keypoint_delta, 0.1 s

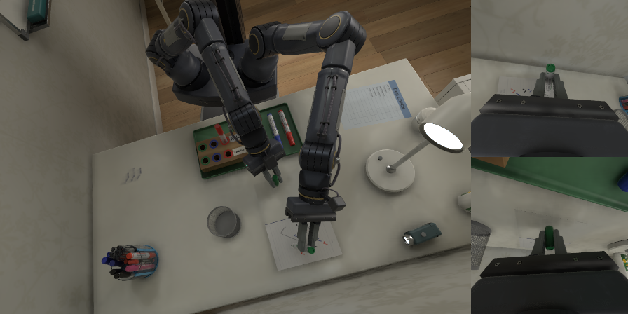R -4 737 202, 30 79 -53, 82 7 56, 16. L 62 675 15, -15 51 -85, -93 -35 -4, 15. Base. Camera 774, -16 92 36, 99 17 0

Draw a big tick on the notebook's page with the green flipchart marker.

R500512500513501508487499491 L500508500515506500486495499 B500500500
